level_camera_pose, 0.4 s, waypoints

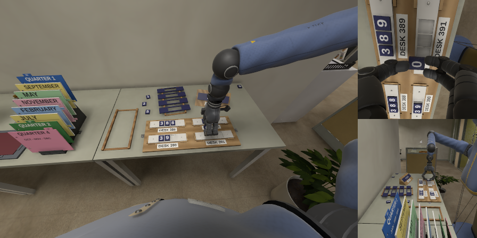R 153 538 387, 0 100 0, 8 0 -100, 29, tips 0 -28 159, 15 24 161, -15 24 160. Base. Head 1 50. Camera 607, 0 76 64, 100 0 0
R538634347500600500508500400029t500500500i500500500m500500500 B500500500 E500500

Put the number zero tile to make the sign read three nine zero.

R502638341499600500507500400014t500505498i500495498m500496498
